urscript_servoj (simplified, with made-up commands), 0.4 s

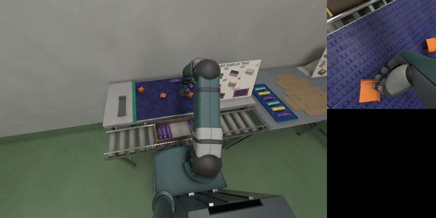R joints 8 51 82 47 -112, 621 -120 892, 15 -58 -80, -19 77 -60, 1, tips 15 38 124, 21 56 125, 4 53 125. Torso joints 670. Base. Head -7 56. Camera 11 164 1610, 56 -7 -83, -12 -99 0
servoj([0.1471, 0.8871, 1.4256, 0.8282, -1.9624])
rq_move(251)
set_thumb([0.015, 0.038, 0.124])
set_index([0.021, 0.056, 0.125])
set_middle([0.004, 0.053, 0.125])
set_torso([0.670])
set_base([0.000, 0.000, 0.0000])
set_head([-0.1209, 0.9759])

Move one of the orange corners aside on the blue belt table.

servoj([0.1458, 0.8803, 1.3531, 0.9599, -1.9614])
rq_move(255)
set_thumb([0.015, 0.043, 0.122])
set_index([0.021, 0.052, 0.124])
set_middle([0.004, 0.051, 0.124])
set_base([0.000, 0.000, -0.0002])
